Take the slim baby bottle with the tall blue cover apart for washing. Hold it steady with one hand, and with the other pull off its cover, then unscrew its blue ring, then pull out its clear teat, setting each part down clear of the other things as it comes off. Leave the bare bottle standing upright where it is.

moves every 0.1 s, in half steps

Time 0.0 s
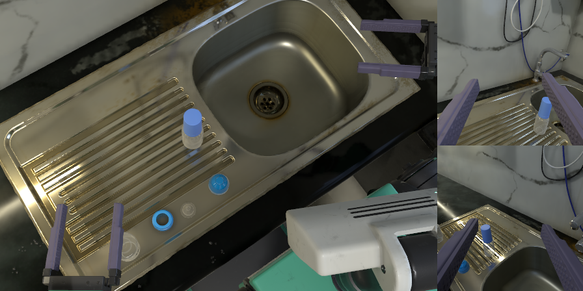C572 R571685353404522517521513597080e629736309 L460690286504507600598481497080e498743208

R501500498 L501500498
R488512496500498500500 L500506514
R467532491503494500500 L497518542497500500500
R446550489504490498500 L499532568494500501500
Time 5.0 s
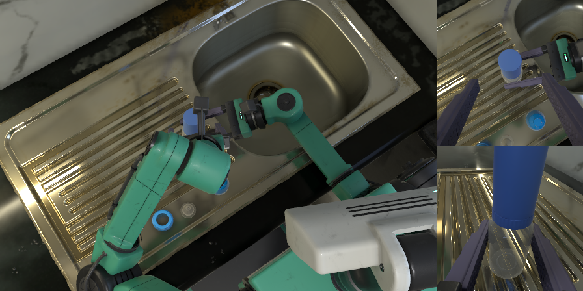C572 R495763339406528481481500598047e594750293 L501729330494583555599500511080e464723257

R501498498502500501490
R501498498500500500490
hold
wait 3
L500522514e491494491
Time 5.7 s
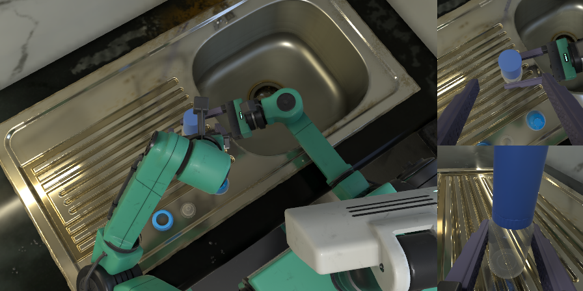C572 R495763339406528481481500598047e594750293 L501729331494583555599500511080e464723257

L498548530e490498486
L495560538
L497562539501500498500
L499556536
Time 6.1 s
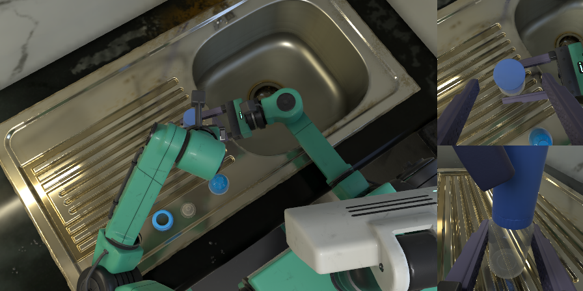C572 R495763339406528481481500598047e594750293 L500743340495584555599499511080e464724255

L498544528
L500526514
hold
hold
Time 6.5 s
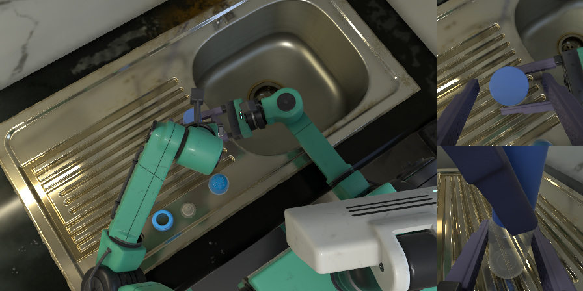C572 R495763339406528481481500598047e594750293 L500747343495583555599499511080e466726255

hold
hold
hold
L501496498
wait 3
L501498498500500500460
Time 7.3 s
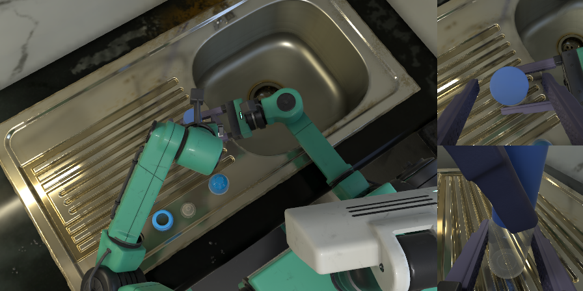C572 R495763339406528481481500598047e594750293 L500747343495583555599499511080e466726254

L501498498500500500460
L501498498500500500460
L501500498500500500460
L501500498500500500460
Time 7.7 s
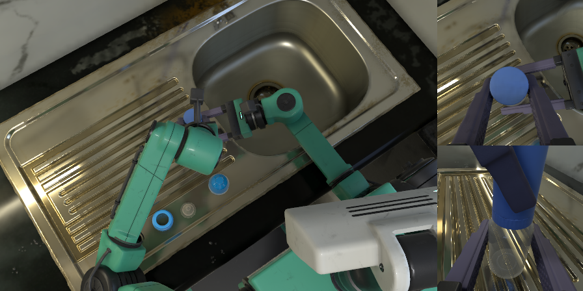C572 R495763339406528481481500598047e594750293 L500747343495583555599499511039e466726255

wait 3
L501490498
L501480498
L501466498
L501456498
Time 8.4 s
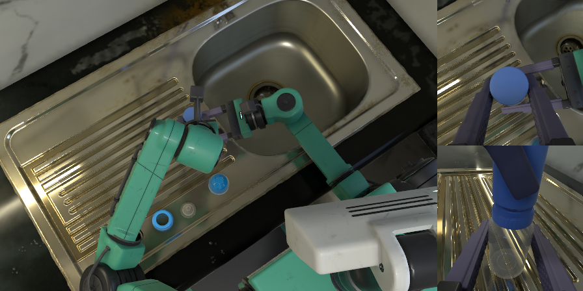C572 R495763339406528481481500598047e594750293 L500743343495583555599499511039e465725256

L501452498
L501456498
L501472498
hold
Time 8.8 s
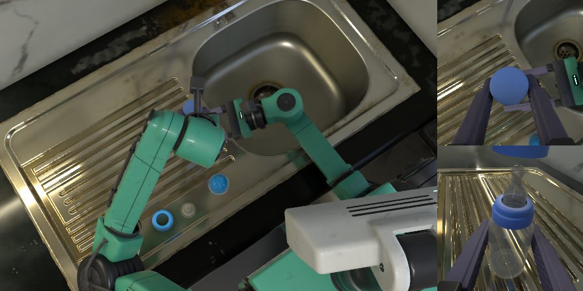C572 R495763339406528481481500598047e594750293 L500735342495583555599499511039e465721260

hold
hold
hold
L474498502500492500500
L444500503500480500500
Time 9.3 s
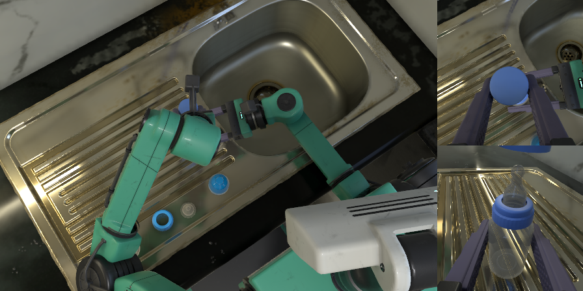C572 R495763339406528481481500598047e594750293 L496735343492583555599499515039e464721260

L423508502499474502500
L413518502500470503500
L413532502502472501500
L420548503502478501500e497514466
